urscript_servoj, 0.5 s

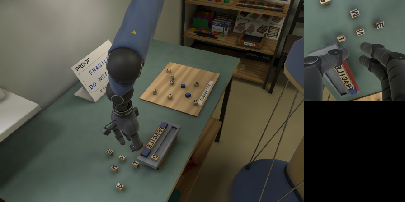R joints 104 8 -119 85 -70 15 -135, 816 26 108, 0 -11 -99, 52 -85 9, 20, tips 0 -22 176, 15 21 178, -15 20 178. Torso joints 666. Camera 783 595 797, -7 -75 -66, -99 14 -4
servoj([1.8236, 0.1411, -2.0822, 1.4916, -1.2265, 0.2571, -2.3644])
rq_move(222)
set_thumb([0.000, -0.022, 0.176])
set_index([0.015, 0.021, 0.178])
set_middle([-0.015, 0.020, 0.178])
set_torso([0.666])

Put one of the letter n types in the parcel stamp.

servoj([1.7759, 0.0987, -2.1510, 1.3781, -1.2018, 0.2939, -2.4653])
set_thumb([0.000, -0.021, 0.176])
